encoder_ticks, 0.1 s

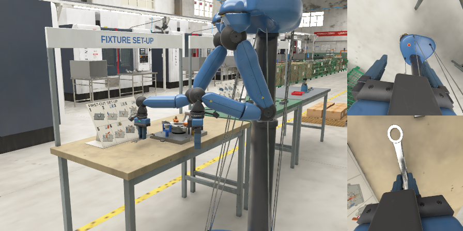R joints 6 22 67 0 -89 115, 568 -265 904, 1 0 -100, -85 52 0, 17. L joints 4 -31 141 0 -110 -4, 235 226 1013, 0 0 -100, 0 -100 0, 94. Torso joints 828. Base. Camera 271 1630 1432, 5 -98 -20, -100 -5 -1
2115,2301,2807,2052,1040,3362,17,2092,1693,3655,2048,796,2005,94,828,0,0,2048

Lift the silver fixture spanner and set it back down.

2160,2310,2871,2052,966,3255,0,2090,1694,3654,2047,796,2006,94,828,0,0,2048
